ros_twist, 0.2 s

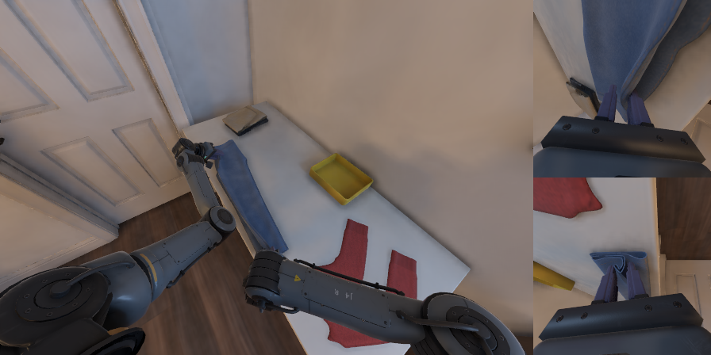R 355 150 34, 51 31 -80, -82 46 -34, 21. L 556 648 36, 70 2 -71, -65 42 -63, 23. Base. Head 40 52. Camera 218 48 676, 47 40 -79, 64 -77 0

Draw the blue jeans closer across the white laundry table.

right_twist: {linear: {x: 0.001, y: -0.002, z: 0.008}, angular: {x: 0.00, y: 0.02, z: 0.00}}
right_gripper: {position: 0.027}
left_twist: {linear: {x: 0.000, y: -0.002, z: 0.009}, angular: {x: 0.00, y: 0.00, z: 0.00}}
left_gripper: {position: 0.026}
cmd_vel: {linear: {x: 0.000, y: 0.000}, angular: {z: 0.00}}
head: {pan: 0.00, tilt: 0.00}
